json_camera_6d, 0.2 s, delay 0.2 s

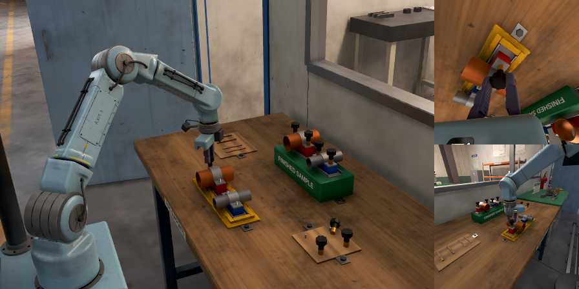R -20 36 1571, 5 91 41, 36 -40 84, 24. Base. Camera 774, -6 -91 -41
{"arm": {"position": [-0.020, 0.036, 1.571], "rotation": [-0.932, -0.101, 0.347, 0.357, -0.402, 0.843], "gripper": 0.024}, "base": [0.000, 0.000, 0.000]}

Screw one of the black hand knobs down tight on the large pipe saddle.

{"arm": {"position": [-0.012, 0.038, 1.563], "rotation": [-0.295, -0.380, 0.877, 0.954, -0.169, 0.247], "gripper": 0.015}, "base": [0.000, 0.000, 0.000]}
